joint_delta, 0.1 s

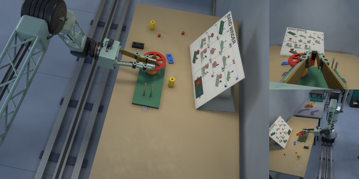R joints -51 70 84 -94 82 -25, 862 502 129, 84 -53 -9, -53 -85 -1, 21. Torso joints 157. Base. Camera 336 -405 1331, 27 53 -80, 93 -37 7

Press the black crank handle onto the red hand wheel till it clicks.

R500500500500500500515 B500500500
